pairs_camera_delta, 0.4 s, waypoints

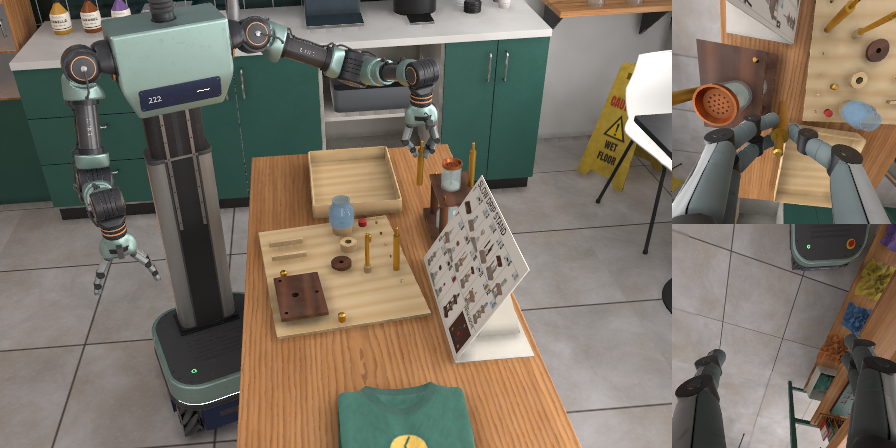R -533 147 1839, 4 83 55, 91 -25 32, 126, tips 0 -75 146, 12 74 147, -12 74 147. L 236 -203 2025, 4 83 55, -98 13 -13, 6, tips 0 11 144, 12 -13 146, -12 -11 146. Base. Camera 1230, -4 -83 -55

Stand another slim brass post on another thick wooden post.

R: position x=+0 y=+0 z=+0 | L: position x=+46 y=-60 z=+30 rotation rx=-0.1 ry=-1.8 rz=-1.1 grip=-6 thumb thumb_x=+0 thumb_y=-15 thumb_z=-7 index index_x=+0 index_y=+15 index_z=-7 middle middle_x=+0 middle_y=+11 middle_z=-5 | base forward=+0 left=+0 turn_left=+0.0
